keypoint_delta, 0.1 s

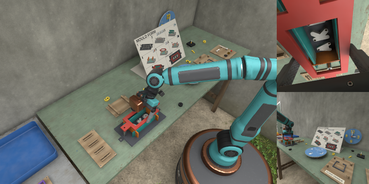R 24 828 625, -30 91 -29, 70 0 -72, 95. Camera 910, 1 72 69, 100 -1 0

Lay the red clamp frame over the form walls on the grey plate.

R499506500507500493494500507
